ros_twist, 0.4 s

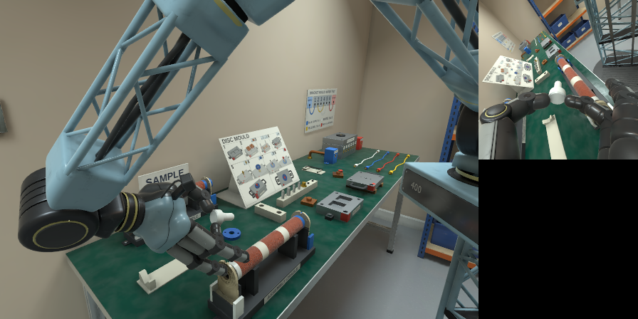R 614 12 213, -61 -67 -42, -38 71 -59, 23, tips 0 -26 158, 30 95 176, 0 21 160, -30 95 176. Base. Camera 542 486 482, 4 -96 -28, -100 -4 0

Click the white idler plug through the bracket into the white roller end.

twist: {linear: {x: 0.040, y: 0.160, z: -0.157}, angular: {x: -0.02, y: 0.53, z: 0.38}}
gripper: {position: 0.009}
thumb: {thumb_x: 0.000, thumb_y: 0.000, thumb_z: 0.000}
index: {index_x: 0.000, index_y: 0.000, index_z: 0.000}
middle: {middle_x: 0.000, middle_y: 0.000, middle_z: 0.000}
ring: {ring_x: 0.000, ring_y: 0.000, ring_z: 0.000}
cmd_vel: {linear: {x: 0.000, y: 0.000}, angular: {z: 0.000}}
